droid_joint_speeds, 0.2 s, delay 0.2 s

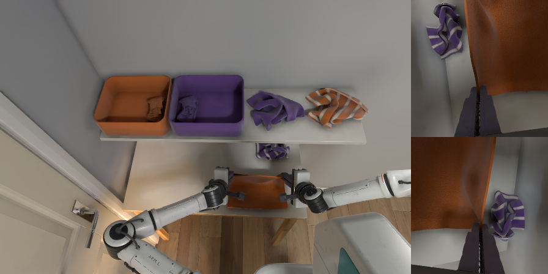R joints 108 12 -128 113 -138 53 33, 512 0 857, 62 21 -75, 77 -1 64, 3. L joints 83 66 -103 124 -139 49 -16, 514 218 857, 62 -21 -75, -77 0 -64, 3. Torso joints 329. Base. Camera 61 202 1923, 51 11 -86, 6 -99 -8

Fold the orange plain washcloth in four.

[-0.07, -0.08, -0.10, 0.24, -0.29, 0.26, 0.35, 0.96, -0.23, 0.18, -0.05, 0.25, -0.51, -0.04, 0.28, 0.96, -0.008, 0.000, 0.000, 0.00]
